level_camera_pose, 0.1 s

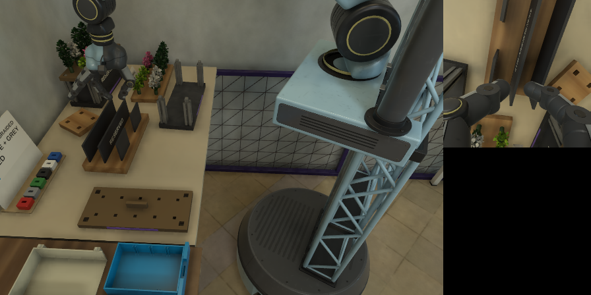R -345 542 797, -6 100 -1, -99 -7 -11, 17, tips 0 -21 176, 30 124 157, 0 19 178, -30 125 157. Base. Camera 1521, 0 70 71, 100 0 0
R414636449494600499401493489017t500500500i500500500m500500500r500500500 B500500500

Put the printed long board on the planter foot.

R409640440493600500400493505017t500499500
